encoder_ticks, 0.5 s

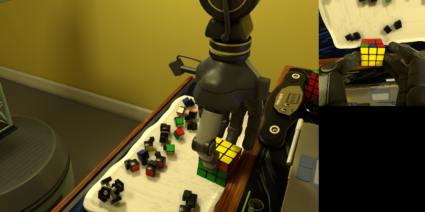R joints 15 69 22 50 -22 63 -79, 971 -99 122, 4 1 -100, 14 99 1, 51, tips 0 -37 176, 30 47 178, 0 37 180, -30 47 178. Torso joints 432. Camera 1084 -537 487, -40 74 -53, 88 48 0
2220,2829,2296,2617,1794,2760,1153,51,0,-37,176,30,47,178,0,37,180,-30,47,178,432

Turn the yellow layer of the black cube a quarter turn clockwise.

2208,2826,2273,2618,1810,2754,1253,36,0,-28,174,30,47,178,0,26,179,-30,47,178,432
